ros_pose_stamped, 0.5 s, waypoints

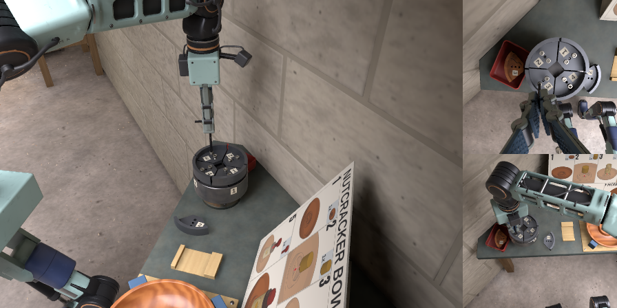R 495 284 188, 0 1 -100, 21 -98 -1, 4. Base. Camera 670 -415 674, -14 77 -62, 99 16 -1
pose: {position: {x: 0.4953, y: 0.2839, z: 0.1884}, orientation: {x: -0.995, y: -0.104, z: -0.001, w: 0.003}}
gripper: {position: 0.0036}
base: {forward: 0.0000, left: 0.0000, turn_left: 0.000}

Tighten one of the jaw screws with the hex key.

pose: {position: {x: 0.4953, y: 0.2860, z: 0.1853}, orientation: {x: -0.884, y: 0.468, z: 0.002, w: -0.002}}
gripper: {position: 0.0000}
base: {forward: 0.0000, left: 0.0002, turn_left: 0.000}
